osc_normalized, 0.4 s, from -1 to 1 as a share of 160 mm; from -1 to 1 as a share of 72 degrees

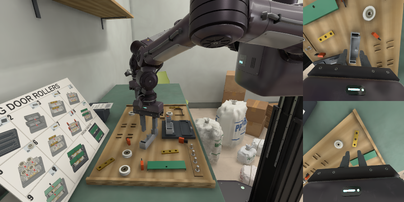R 593 -211 903, 0 0 -100, -51 -86 0, 24. L 516 79 884, 0 1 -100, 92 -39 0, 39. Base. Camera 459 624 1221, 7 -93 -36, -100 -7 -4

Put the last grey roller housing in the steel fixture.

[0.102, -0.136, -0.001, 0.003, -0.001, -0.167, 0.56, -0.003, -0.004, -0.026, 0.000, 0.000, 0.000, 0.29, 0.000, 0.000, 0.000]
